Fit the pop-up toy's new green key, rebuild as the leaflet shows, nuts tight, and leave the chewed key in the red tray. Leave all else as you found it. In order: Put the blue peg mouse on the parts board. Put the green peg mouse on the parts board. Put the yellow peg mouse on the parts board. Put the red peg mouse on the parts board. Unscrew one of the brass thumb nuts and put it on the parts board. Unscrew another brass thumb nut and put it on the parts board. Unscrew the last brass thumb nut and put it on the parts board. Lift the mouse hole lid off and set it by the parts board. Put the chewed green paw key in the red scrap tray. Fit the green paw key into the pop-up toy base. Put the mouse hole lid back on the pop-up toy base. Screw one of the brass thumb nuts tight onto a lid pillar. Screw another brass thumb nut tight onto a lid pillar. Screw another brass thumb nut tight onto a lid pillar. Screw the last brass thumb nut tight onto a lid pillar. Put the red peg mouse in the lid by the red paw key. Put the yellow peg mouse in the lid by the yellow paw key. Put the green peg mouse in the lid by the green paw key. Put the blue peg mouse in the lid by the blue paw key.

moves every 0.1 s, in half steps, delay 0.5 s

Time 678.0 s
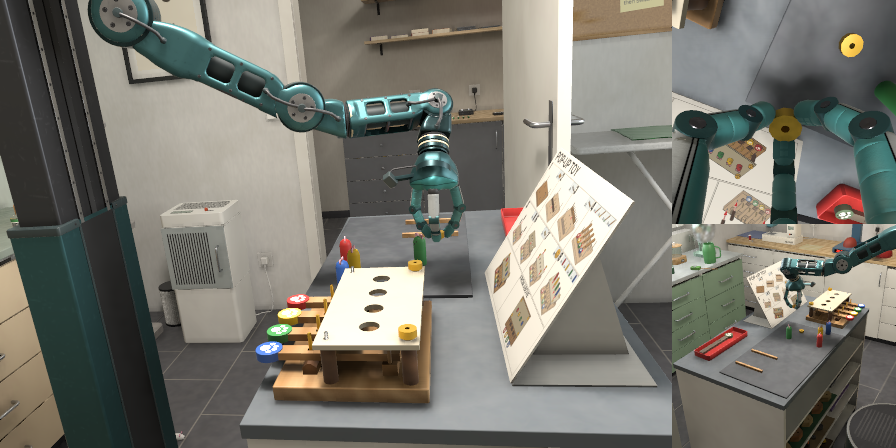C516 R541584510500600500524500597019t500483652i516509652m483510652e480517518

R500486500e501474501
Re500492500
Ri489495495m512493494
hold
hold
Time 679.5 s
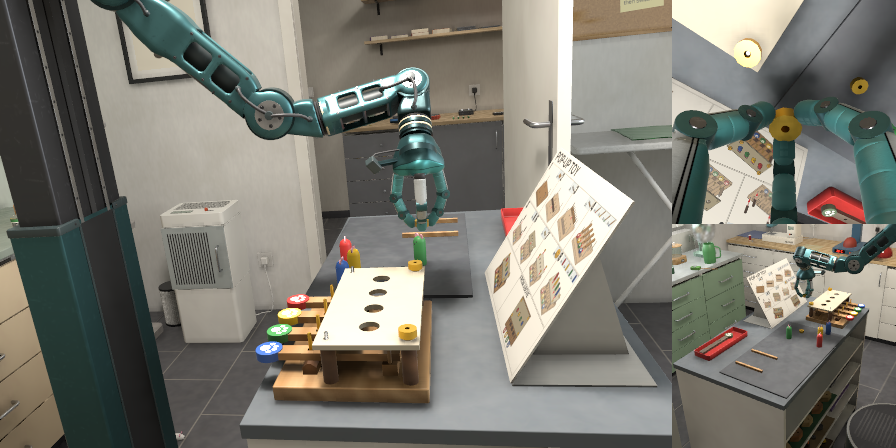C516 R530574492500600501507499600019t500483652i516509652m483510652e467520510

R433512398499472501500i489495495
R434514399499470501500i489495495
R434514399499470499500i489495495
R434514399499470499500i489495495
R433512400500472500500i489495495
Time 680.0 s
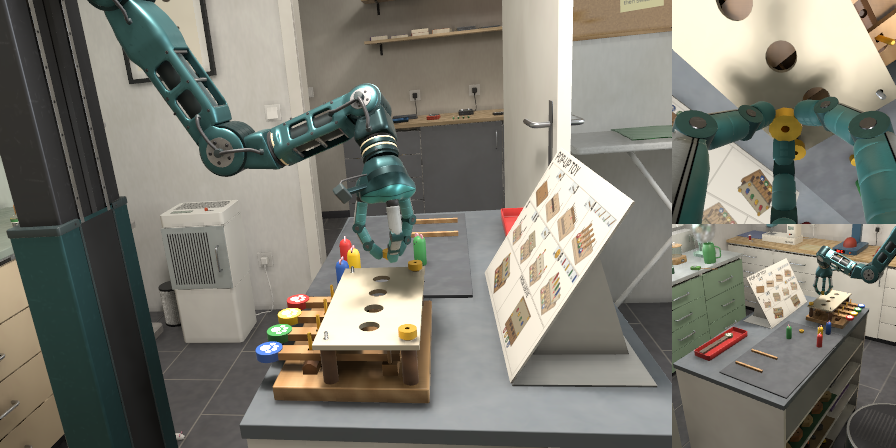C516 R512578465500600501480499598019t500483652i516509652m483510652e448533500

R436512403500472500500i489495495
R450510423497478500500i489495495
R475504460i489495495
Ri489496495
Ri489496495
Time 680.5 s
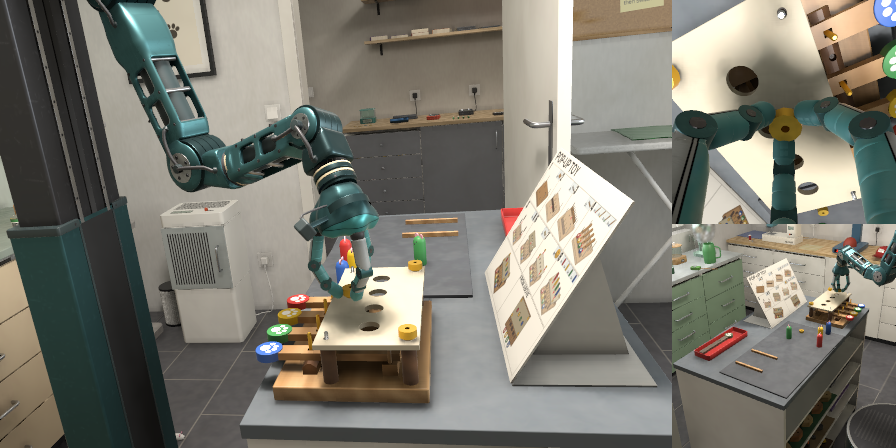C516 R495582439500600501455499589019t500483652i516509652m483510652e435537492

R501500504500500500500i489496495
R500500500i489496495
Ri489496495
R500502497i489496495
R501508499i489496495
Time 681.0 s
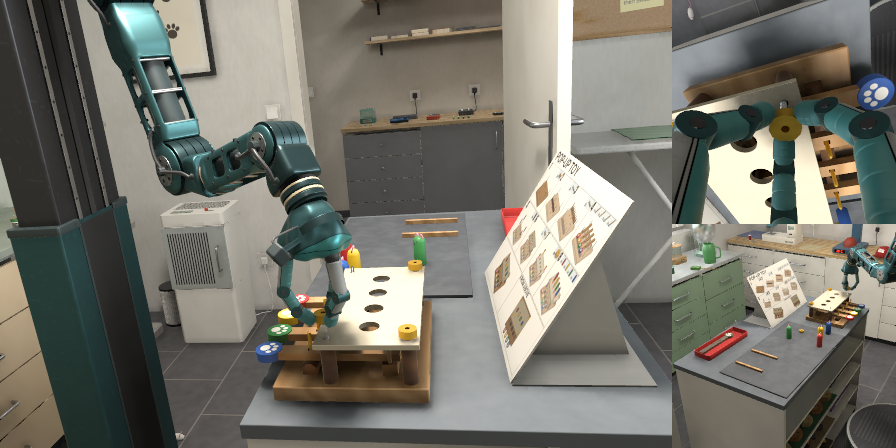C516 R486583426500600500444500583019t500483652i516509652m483510652e431537487

R503514500i489496495
R501520501i489496495
R500520500i489496495m512493493
R499520501i489496495
R500516500i489496495
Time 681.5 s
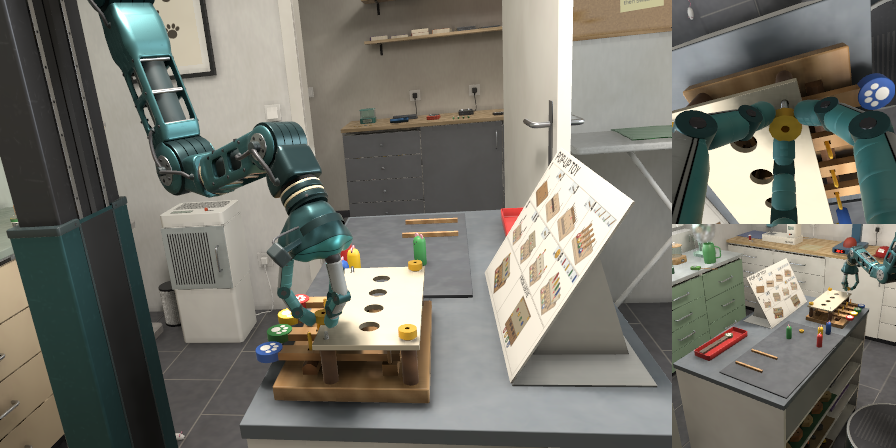C516 R486584426500600500444500583019t500483652i516509652m483510652e431537487

Ri489496495
Ri489496495m512494494
Ri489496495
Ri489496495
R500502503500520500500i489496495
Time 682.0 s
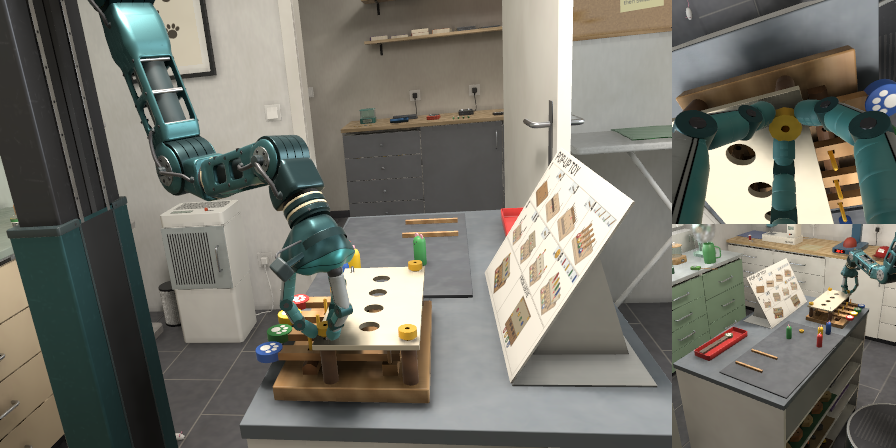C516 R487589426500600500444500583019t500483652i516509652m484510651e431537487

R499500504500560500500i489496495
R499500504501594501500i489496495
R500500506501612501500i489496495
R500500506500616500500i489496495
R501500504500618500500i489496495
R501500504500618500500i489496495
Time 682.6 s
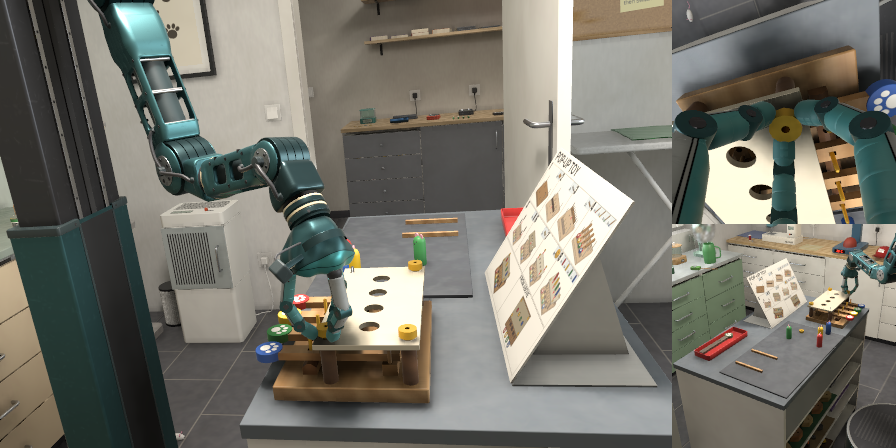C516 R487589426500600500449500586019t500483652i516509652m483510651e431537487

R503500503500616503500i489496495
R503500503501616501500i489496495
R504500501501616501500i489496496
R503500500501600501500t500505498i493498498m507496497
R503498500501558501500t500501500i499500500m501499500
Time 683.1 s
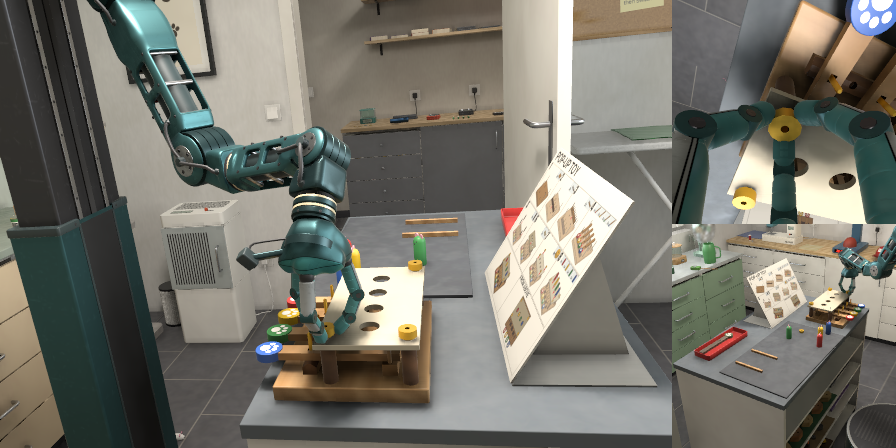C516 R486589426501600500540499592019t500483652i516509652m483510651e441532483

R503500500500502500500t500499500i501500500m499500500
R503500500500442500500t500498500m499501500
R501500501501400499500t500498499i501501499m498501499
R501500501500384500500t500499499i502501499m497501499
R499500501500382500500t500498500i503502500m497502500
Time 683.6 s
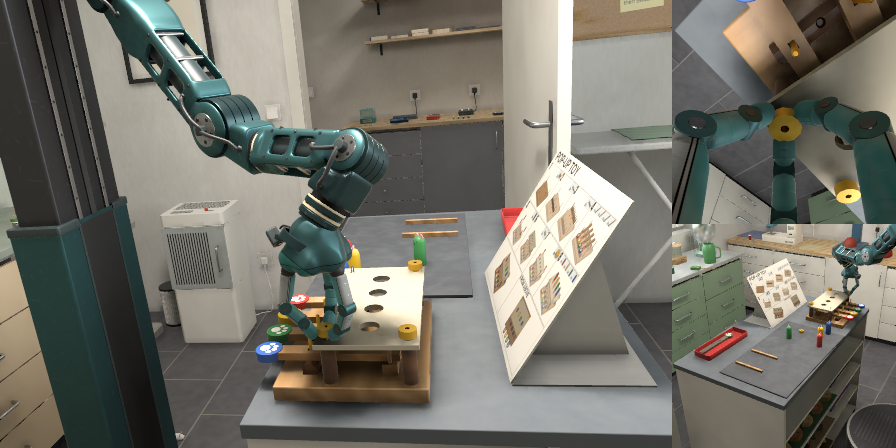C516 R486589426500600500599500516019t500483652i516509652m483510651e454519471

R499500501500382500500t500498500m499501500
R499500501499382499500m501500500
R497500500499384499500m501499500
R497500500499384499500t500504501i497498501m501500502
R499502501499386499500t500503501m501499502
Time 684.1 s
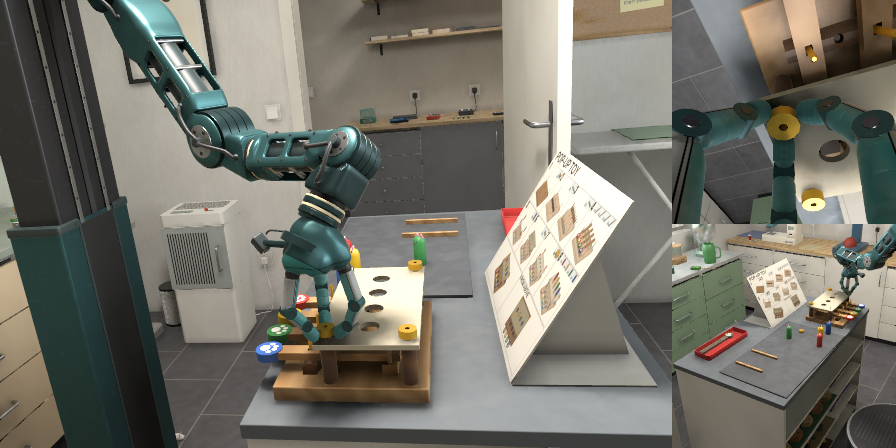C516 R487589426501600501578499563025t500479652i518510652m481511651e449526478

R500502500499400499500t500504500i496498500m502499501
R500500500499442499500t500499500i496498500m504498500
R500500500501494499500t500503499i497498499m503498499
R499502501503552500500t500506497i492496496m506497497
R501502501501592501500t500506498i494497497
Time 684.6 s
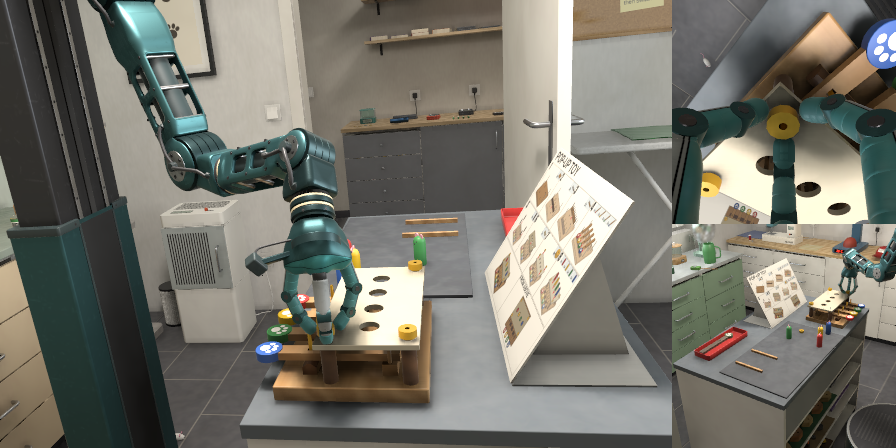C516 R487589426500600501484499599028t500478652i520511652m481511651e434536487

R501500501499612501500t500506498i494497497m505497497
R500500500499616501500t500507497i493496496m506497497
R500500500500618500500t500508497i492495496m507496497
R500500500500618500500t500509496i491495495m508495496
R500500500500618503500t500510496i490494495m510494495
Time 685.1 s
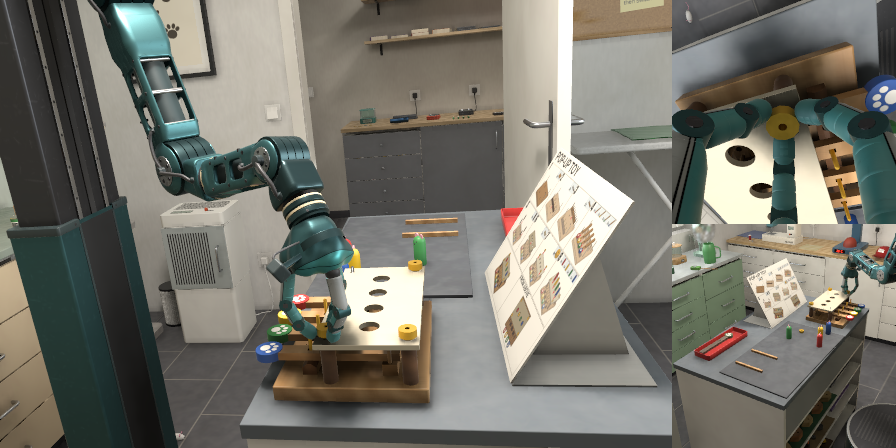C516 R486589426500600501454499589021t500480653i516509653m483510652e431537488

R501500499501618501500
R500500500501618501500
R499498499501606501500t500507497i493496496m507496496
R499498499501566501500t500502499i498499499m502499499
R497498500500514500500t500499500i501500500m499500500
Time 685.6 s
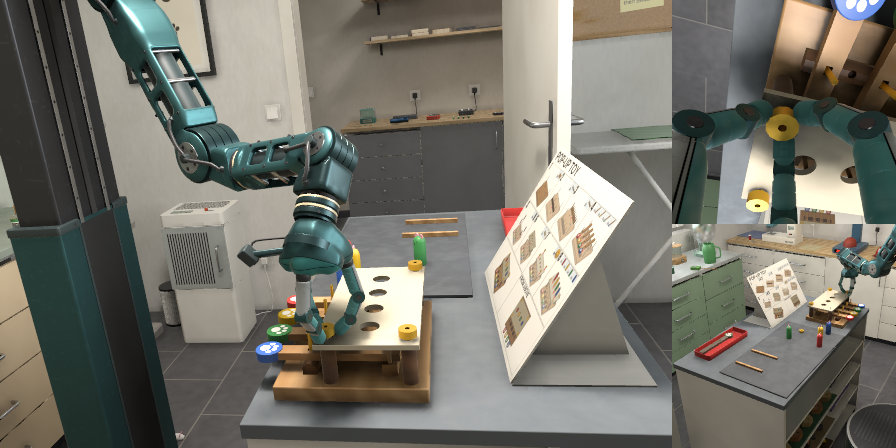C516 R486589426501600500544499590020t500481652i515509652m484509652e443531482

R499500501500452500500t500498500i501500500m499501500
R499500501500406500500t500498500i501501500m498501500
R499500501500386500500t500497500i501501500m498501500
R500500500499382499500t500497500i502501500m497502500
R500500500499382499500
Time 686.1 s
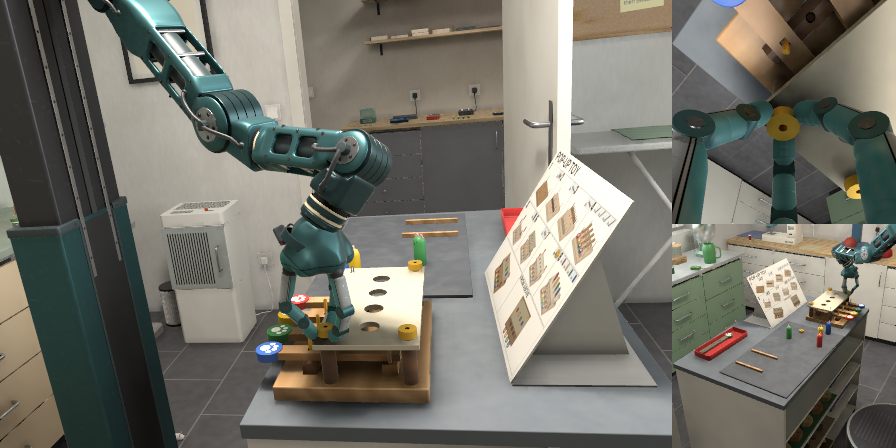C516 R487589426500600500600500509020t500481652i516509652m484509651e455518470

R500500500499382499500i503502500
R500500500499382499500t500499500
R499500501499382499500t500503500i497498500m501499501
R499500501499386499500t500505500m503498501
R500500500500396497500
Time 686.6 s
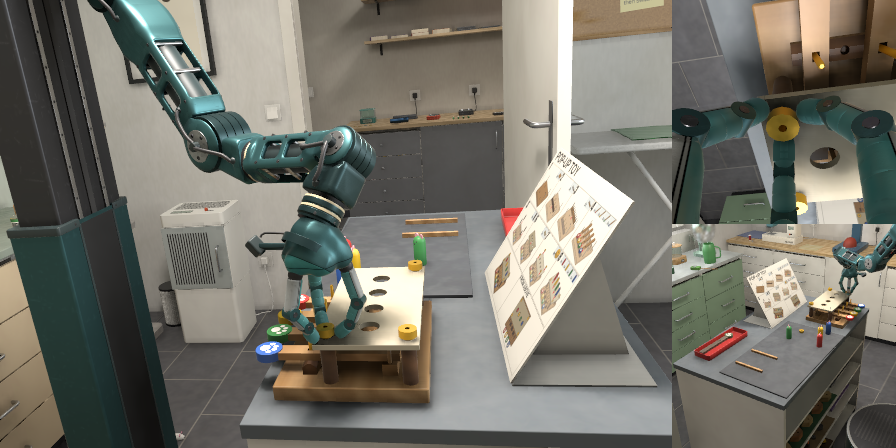C516 R487589426500600501567499575027t500477652i518510652m481511652e446528480

R500500497500434497500t500499500i497498500m504498500
R501500499499482499500t500503499i498499499m502499499
R501500501500540500500t500506498i494496497m506497497
R500500503501584501500t500507498
R501500501500608500500t500505498
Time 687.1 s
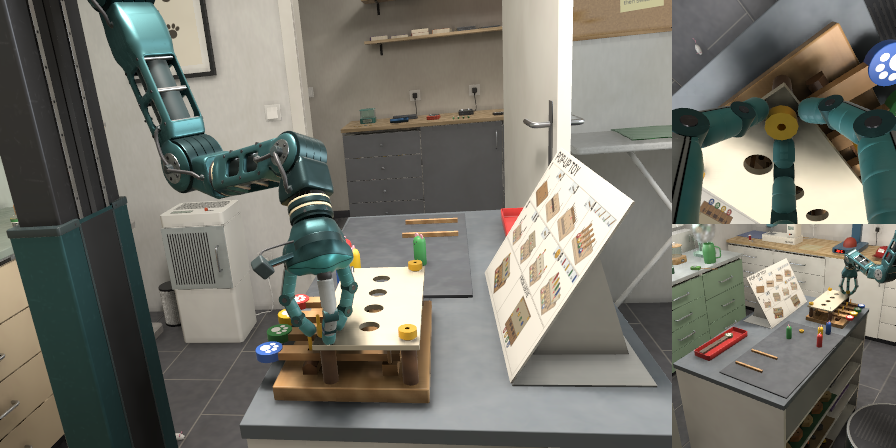C516 R486589427499600500467499595027t500478653i518510652m480511652e433536488

R501500501500618500500t500506498i493496497m505497498
R501500501500620500500t500507497i492495496m506496497
R500500500500620503500i491495495m508496496
R501500501500618503500t500508496i490494495m509495496
R503500500500620503500t500509496i489494494m510494495
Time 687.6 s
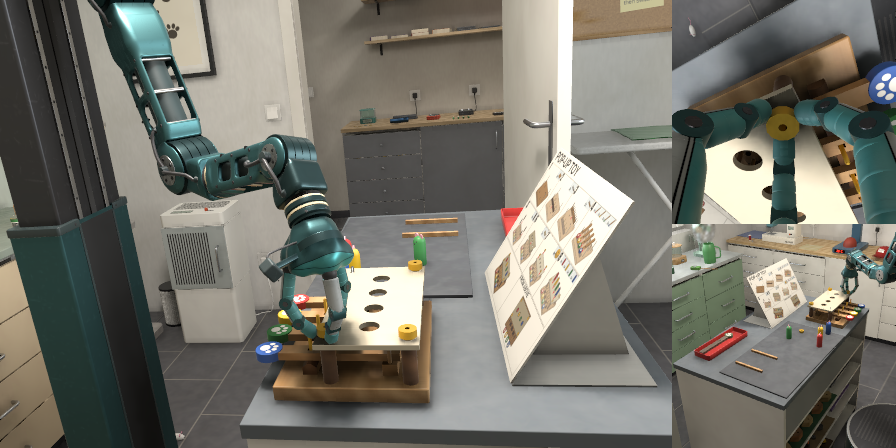C516 R486589426500600501468499595021t500480653i516509652m484509652e433536487

R501500499501620501500
R500498500501614501500t500507497i491495496m508496496
R500498500500576503500t500503499i497498499m503498499
R499498499501528501500t500499500i501500500m499500500
R500498500501464499500t500498500
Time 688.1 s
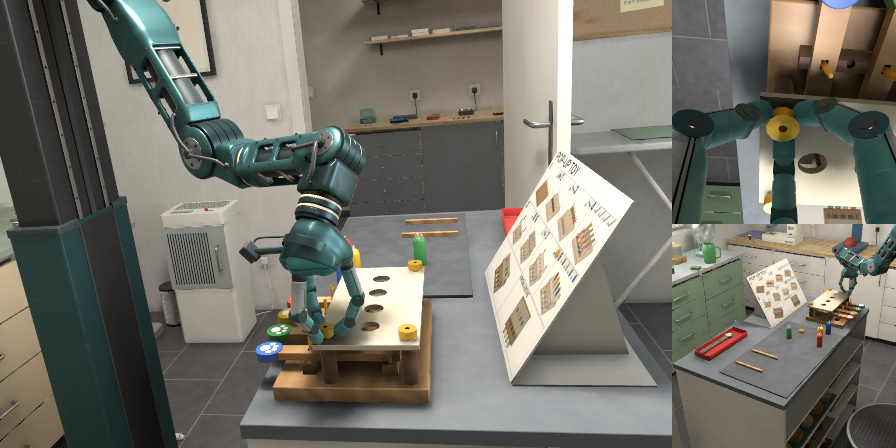C516 R486589426501600500566499575020t500481652i515509652m484509651e446529480

R500500500500412500500t500498500i501501500m498501500
R499500501500386500500t500498500i501501500m498501500
R499500501500384500500t500498500i502501500m497502500
R499500501499384501500i502501499m498501500
R499500501497382500500i502501500
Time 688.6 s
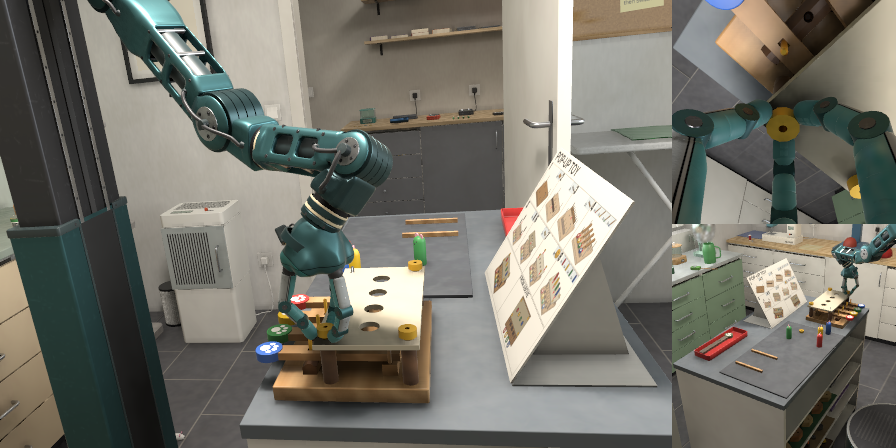C516 R487589426500600500600500508022t500480652i516509652m483510652e455518470

R499500501499382499500t500499500i503502500m499501500
R497502500500384500500t500502500i500500501m500500501
R497500500500386500500t500505500i497498501m503498501
R499500499500390497500
R501500499500424497500t500499500i495497500m504497500
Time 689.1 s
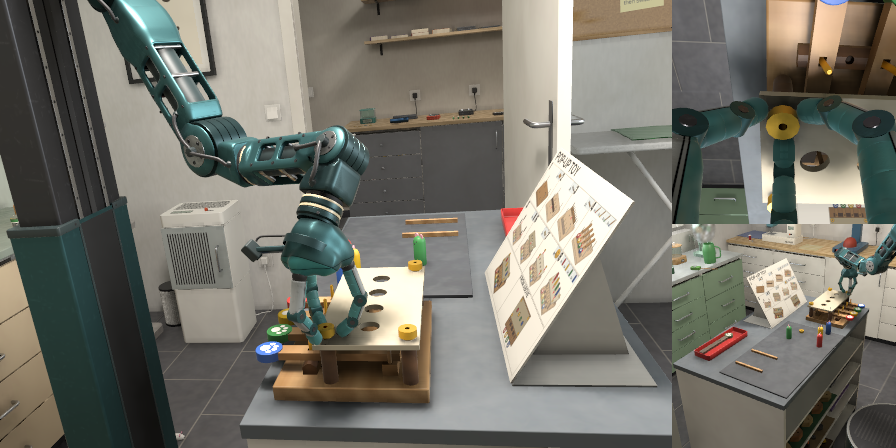C516 R487589426500600501553499585028t500477652i518510652m480511652e444530482

Rt500501499i498499498m502499498
R500500500500494500500t500505498i494496496m506497497
Rt500509497i489494494m509495495
Rt500506498i492495496m507496497
R500500500501502499500
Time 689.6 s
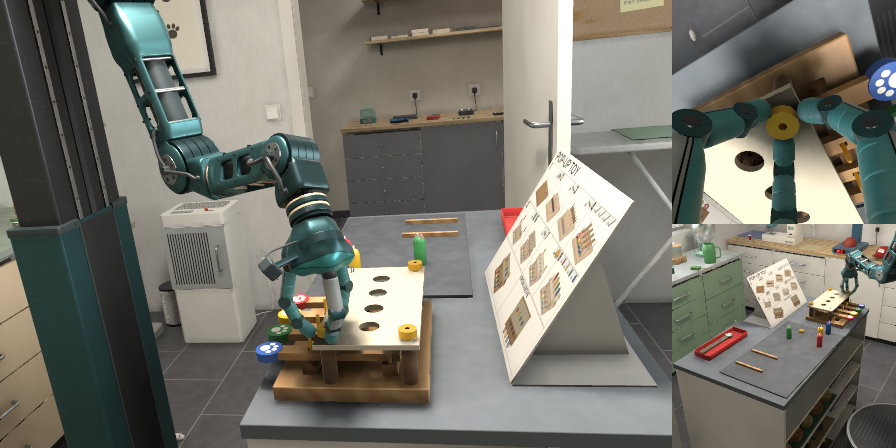C516 R486589426499600500453499588025t500480653i518510653m482511653e431537488

R499500501501536499500
R500500503500580500500
R501500501501608501500m507496497
R501500501501616501500t500507497i491495496m508496496
R500500500499618501500t500508496i490495495m509495495
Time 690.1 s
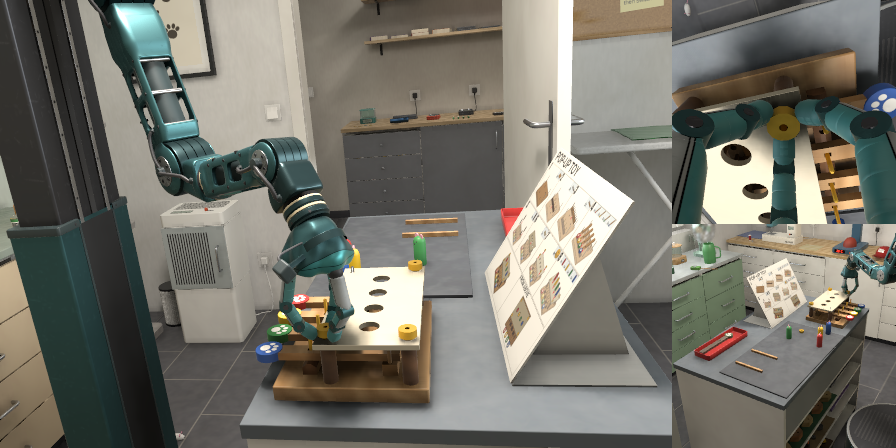C516 R486589426500600500441500581020t500481652i516509652m484509651e430537488

R500500500499618501500t500509496i489494495m510494495
R500500500501618501500
R500500500501618501500
R500500500501618501500
R500500500501616501500t500507497i491495496m509495496
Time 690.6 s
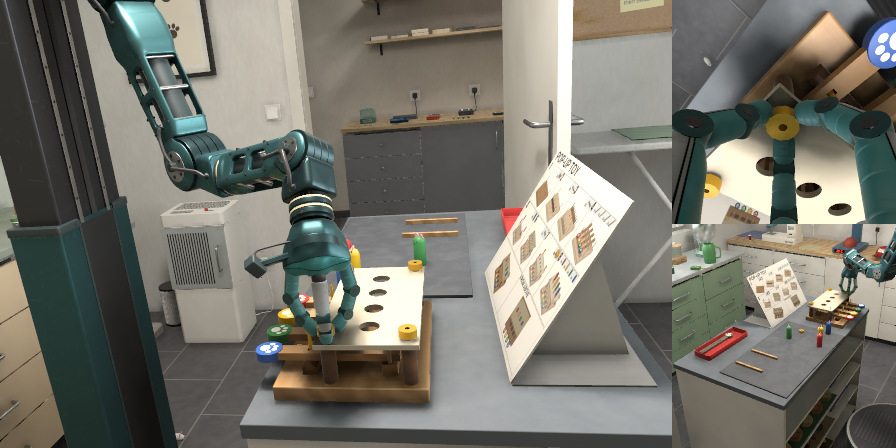C516 R487589426501600501505499600020t500481652i516509652m484509651e437535486

R499498501501584501500t500503499i496498498m504498498
Rt500499500i501500500m499500500
R499500501500474500500
R499500501500420500500t500498500i501501500m499501500
R499500501500390500500t500498500i501501500m498501500
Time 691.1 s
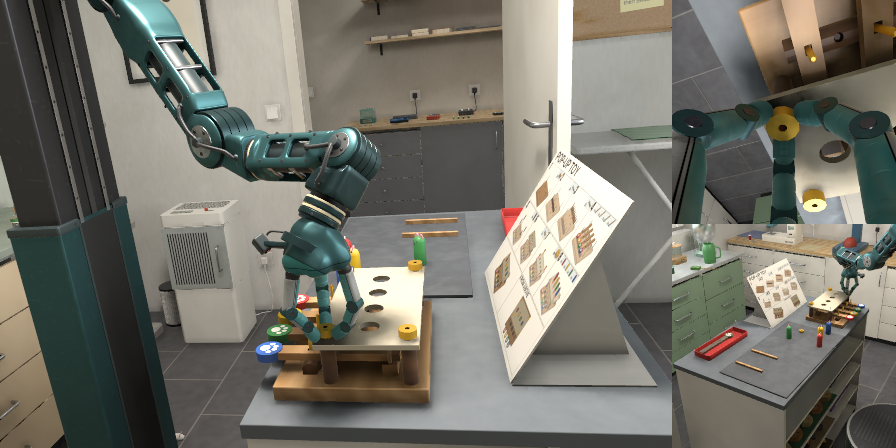C516 R487589426501600500590499543019t500481652i515509652m485509651e451523475

R500500500500384500500t500497500i502501500m498501500
R500500500499382499500t500498500
R500500500499382499500t500499500i502501500m499501500
R500500500499382499500t500499500i502501500m498501500
R500500500499382499500t500500501i500500501m500500501
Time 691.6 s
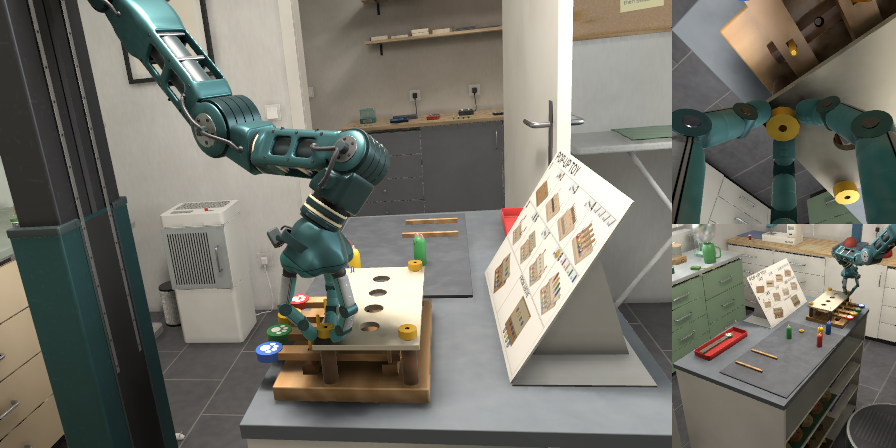C516 R487589426500600501594499533023t500479652i517510652m483510652e453522473

R500500500499384499500t500504501i496498501m503498501
R499498499500386497500t500504500i496498500
R500498497499416496500t500506500i496497500m505497500
Rt500503498i497498498m503498498
R500500500500520500500t500506497i492496496m507496496
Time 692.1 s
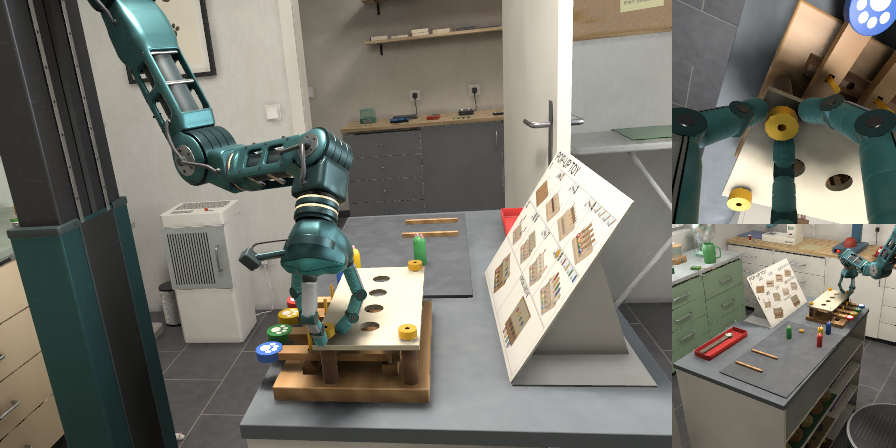C516 R487589426499600501517499598029t500477652i519511652m480511652e439533485

R499502501501570501500t500506497i491495495m508495495
R501500501500602500500
R500500500500614500500t500506497
R500500500500618500500t500507497i491495496m509495496
R500500500499618501500t500508497i490494495m510494495
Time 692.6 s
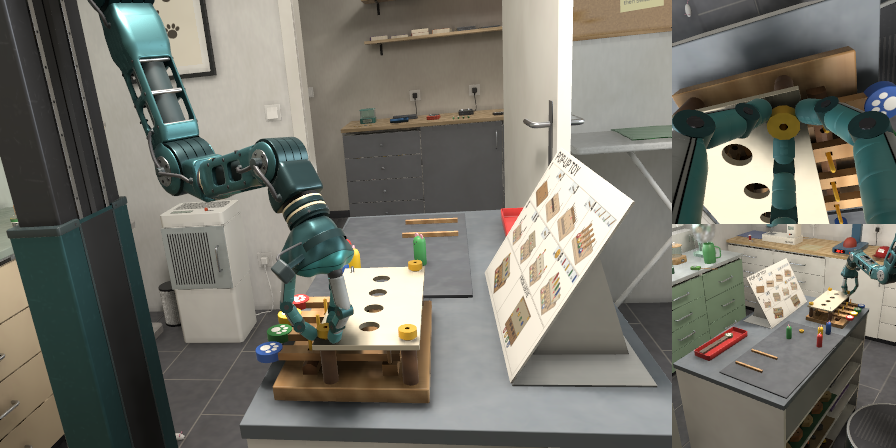C516 R487589426500600500442500581022t500480653i517510653m483510653e430537488

R500500500500618503500t500508496i489494494
R500498500501618501500
R500498500500618500500
R500498500500618500500t500508497
R499498501501592501500t500504499i495497498m505497498
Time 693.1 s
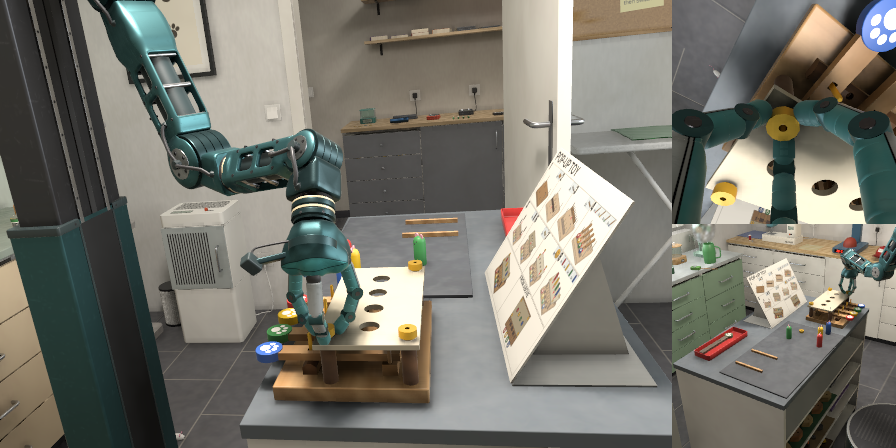C516 R487589426501600501522499597020t500480652i515509652m484509652e439533485

R499498501501546501500t500500501i500500501m500500501
R499498501501488501500t500499500i501500500m499500500
R499500501500430500500t500498499i501501499m499501499
R500500503500394500500t500498499i501501499m498501499
R499500501500382500500t500497500i502501500m498501500
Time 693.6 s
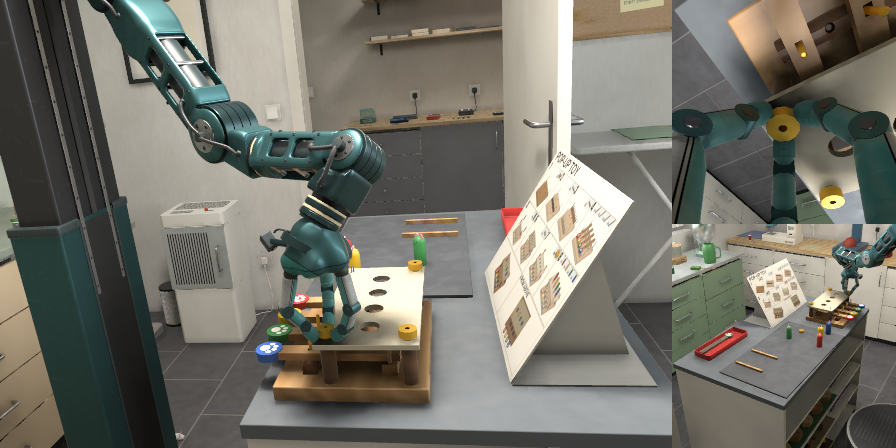C516 R487589426501600500596499527020t500481651i515509652m484509652e453521473

R500500500499382499500t500499500i502501500m498501500
R499500499499382499500i502501500m498501500
R500500500499382499500t500499500i503502500m498501500
R499500499499382499500
R499500501499384499500t500503501i497498501m503498501
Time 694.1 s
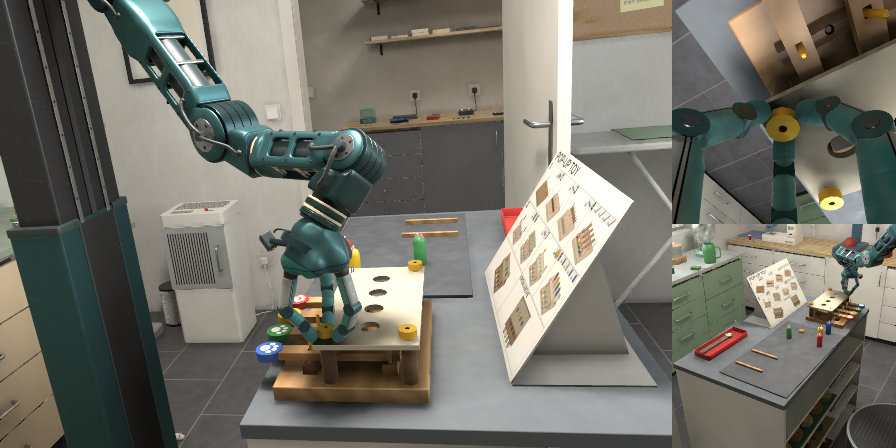C516 R487589426500600501588499548024t500479651i517510652m482510652e451524476

R499500501499386499500t500503501i497498501
R500500500500410497500t500504500i496498500
R500500497500452497500t500501500i499499500
R500500500501506499500t500504498i495497497m504497497
R500500503500562500500t500507497i491495495m509495495
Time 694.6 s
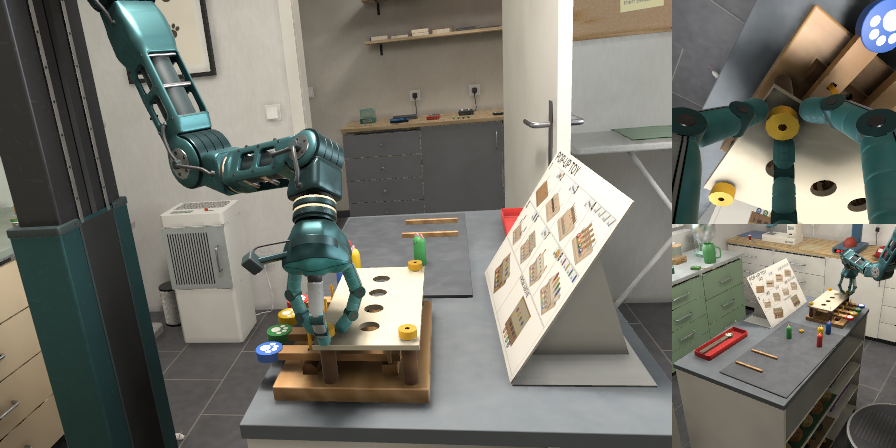C516 R487589426499600501500499600030t500477652i520512652m479512652e436535486

R501500501500598500500t500504498i495497497m504497497
R503500500500612500500t500505498m504498498
R501500499500616500500t500506498i495497498m505497498
R501500499500620503500t500507497i493496497m506496497
R500500500500620503500t500507497i492495497m507495497
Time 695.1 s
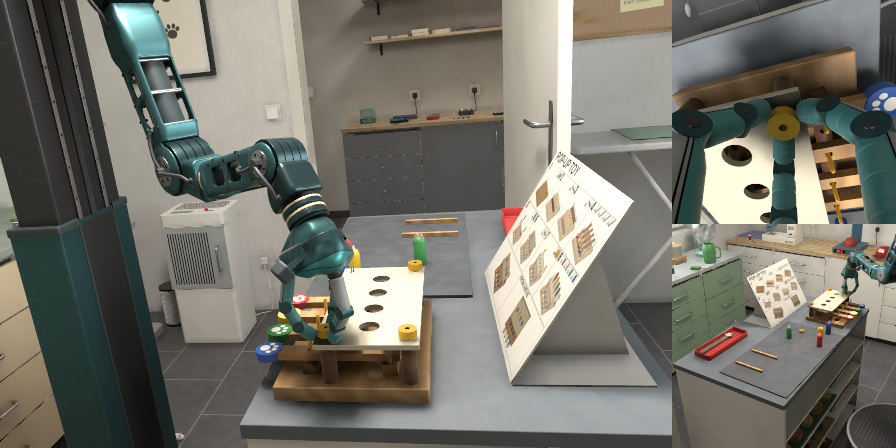C516 R486589426500600501445500584023t500479652i517510652m483510652e430537488

R500498500500618503500t500508497i491494496m509495496
R500498500501618501500t500508496i490494495m509494495
R500500500501618501500
R499498499500600503500t500505498i494497497m506497497
R497498500500558503500t500501500i499500500m501500500
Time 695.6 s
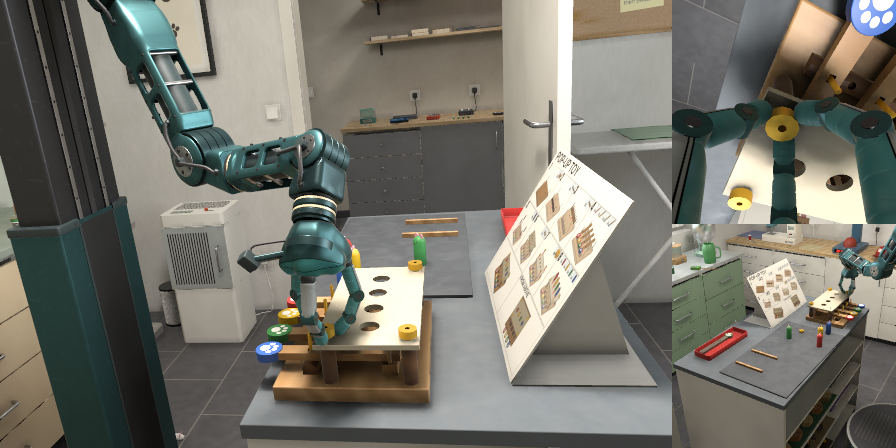C516 R486590426501600501538499592020t500480652i516509651m484509651e441532483

R497498500501502501500t500499500i501500500m499500500
R497498500501440499500t500498500i501501500m499501500
R499500501500400497500t500498500i502501500m498501500
R499500501499384499500t500497500i502501500m498501500
R500500500499382501500t500498500m498501500
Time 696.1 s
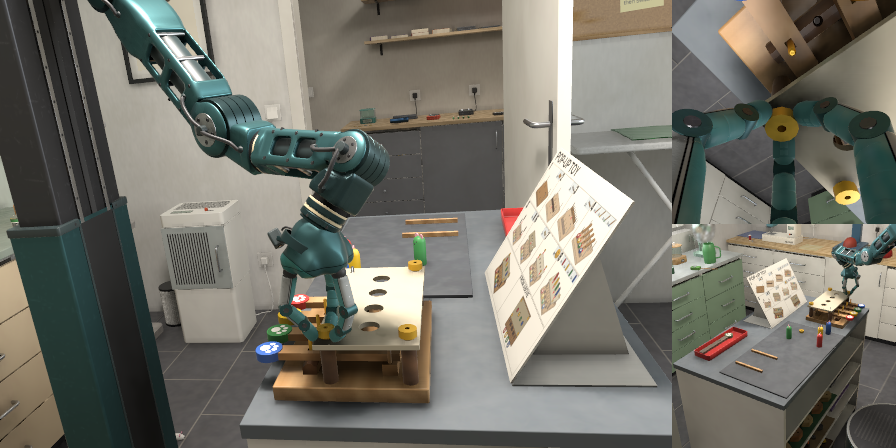C516 R487590426501600500597499522020t500481652i515509651m485509651e454519471

R500500500497380500500t500499500
R500500500499382499500i502501500m498501500
R500500500499382499500t500499500i502501500
R500500500499382499500t500503501i497498501m503498501
R499500499500386497500t500504501i497498501m503498501
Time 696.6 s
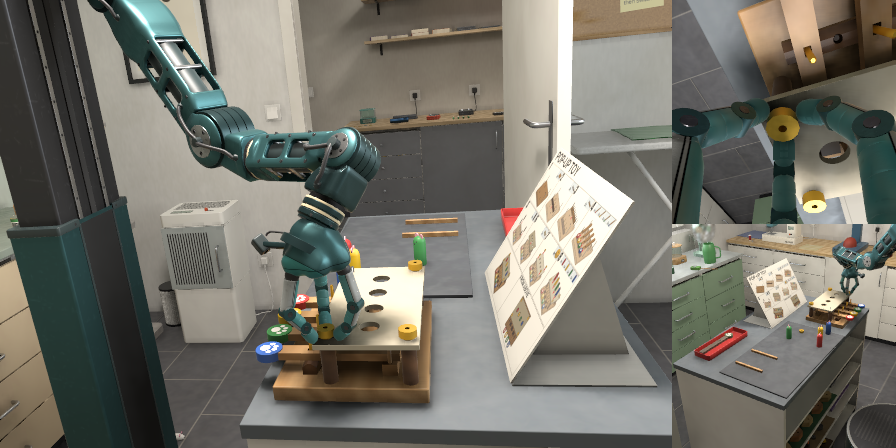C516 R486589426501600501579499562026t500478652i518510652m481511652e449526478

R499500499500400497500i496498500
R501500499497442497500t500502499i498499499m501499499
R500500500499480499500t500504497i495497497m506497497
R500500500t500508496i490494495m510494495
Rt500506497i492495496m508495496
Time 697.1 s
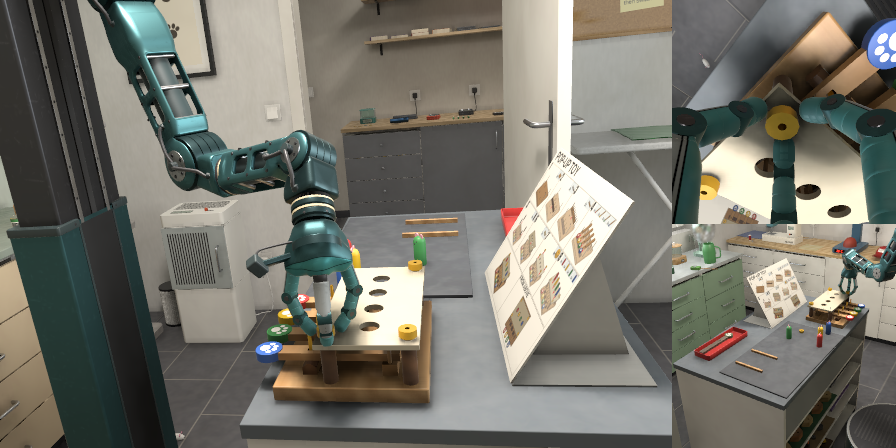C516 R486589427499600501483499599029t500476652i520511652m480512652e435536487

R500498500500514500500
R500498500500554500500
R500498500500592500500
R501498501500612500500t500507497i492495496m508495496
R501498501500616500500t500508497i491495495m509495495
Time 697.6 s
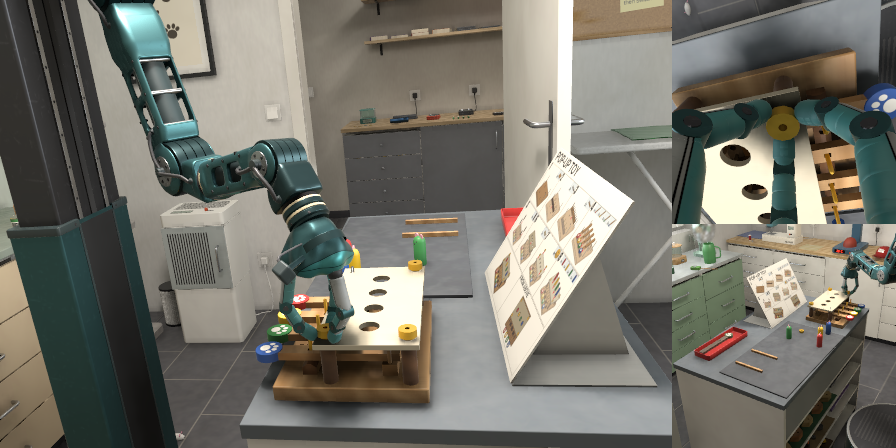C516 R486589426500600500441500581021t500480652i516509652m484509652e430537488

R500498500500618500500i490494495m510494495
R500498500500618500500
R500498500500618503500
R500498500501618501500
R500498500501618501500
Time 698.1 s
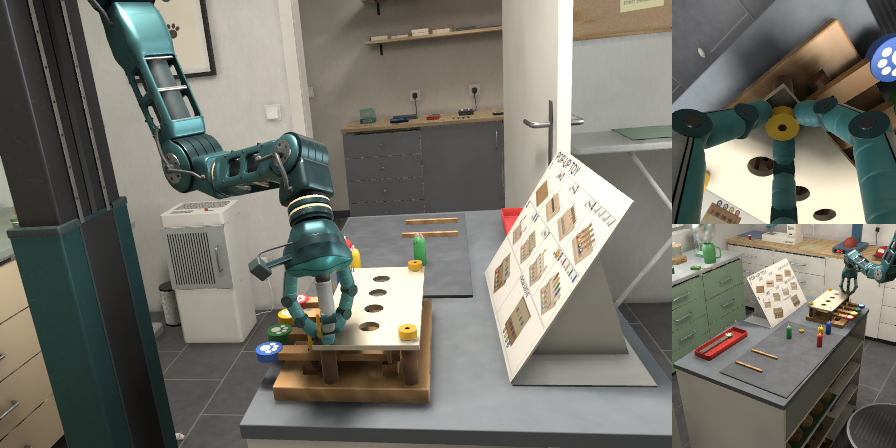C516 R486589426500600501493499600020t500480652i515509652m484509652e435535487

R497498500501606501500t500506498i493496497m507496497
R497498500501566501500t500502499i498499499m502499499
R499498501500514500500t500499500i501500500m499500500
R499498501500452500500t500498500m499501500
R499500501500406500500t500498500i501501500m499501500
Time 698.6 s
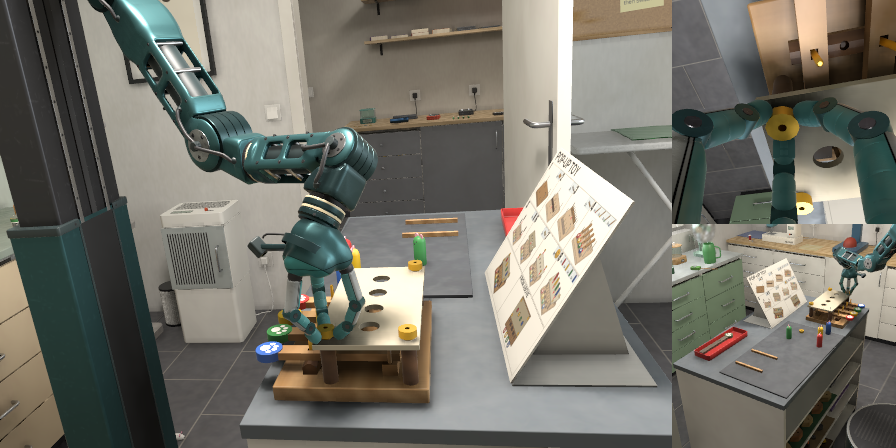C516 R487590426501600500584499554020t500481652i515509651m484509652e450525477

R499500501500384500500t500497500i502501500m498501500
R499500501499380499500
R500500500499382499500
R500500500499384499500i502501500m498501500
R499500501499382499500i503501500
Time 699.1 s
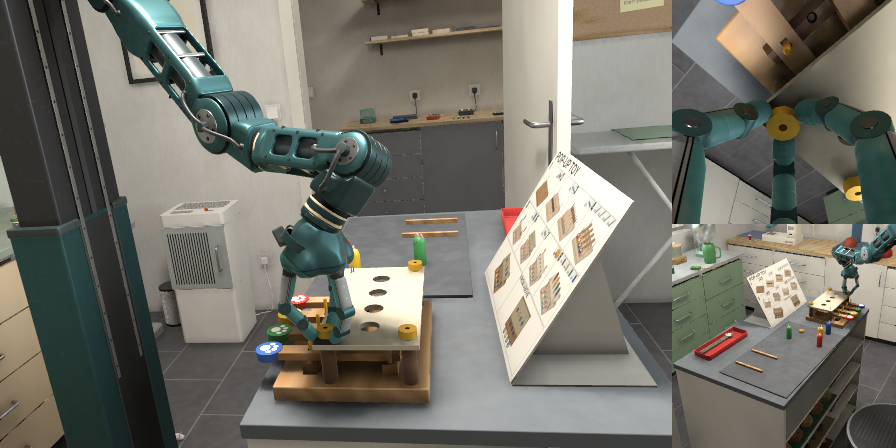C516 R487589426500600500598500521023t500479652i517510652m483510652e454520472

R499500501499384499500t500502500i498499500m502499500
R499500499499384499500t500504500i496498500m503498500
R499500499499394499500i496498500
R500500497499434499500t500504500i497498500m504498500
R501500499500482497500t500502499i498499499m502499499
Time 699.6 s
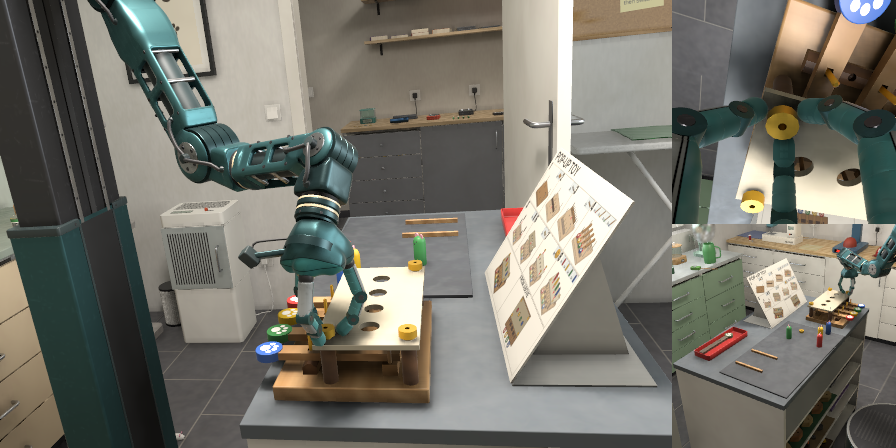C516 R487589426500600501530499595028t500476652i519511652m481511652e440533484

R500502503501540499500t500505498i494496497m506497497
R500502503501586501500t500507496i490494494m510494494
R501500501501610501500i490494495
R501500501500616500500t500509496i490494495m510494495
R501500501499620501500t500508497
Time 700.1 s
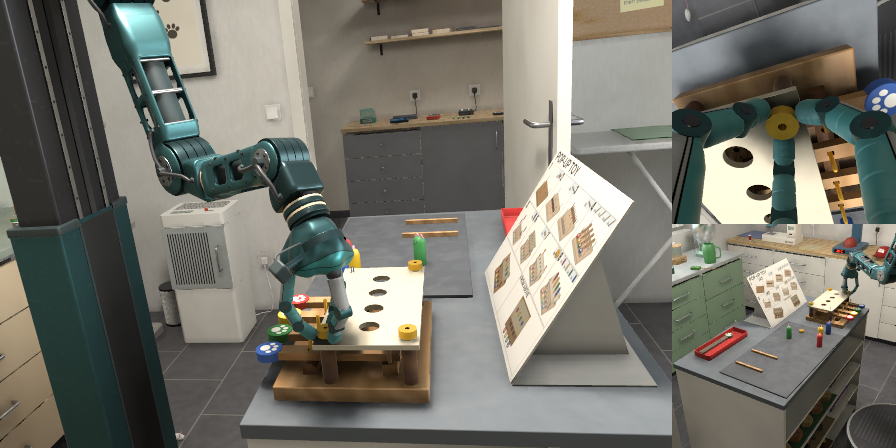C516 R486589426500600500443500582023t500479652i517510652m483510652e430537488

R501498501499620501500
R501498501500620503500
R500500500501618501500
R500500500501618501500
R500498500501614501500t500506497i492496496m508495496
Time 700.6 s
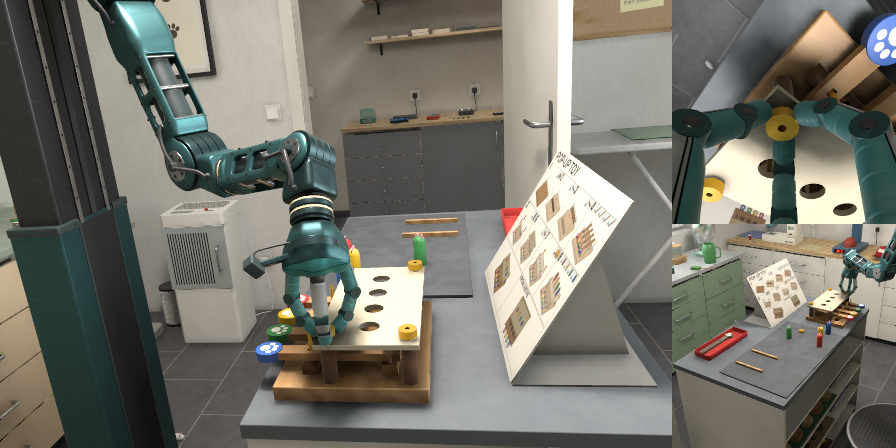C516 R486590426501600501509499600020t500480651i515509651m484509651e437534486

R499498499503576503500t500502499i497498499m503498499
R499498499501526501500t500499500i501500500m499500500
R500498500500464500500t500498500
R499500501500412500500t500498500i501501500m498501500
R499500501500386500500t500498500i502501500m498501500
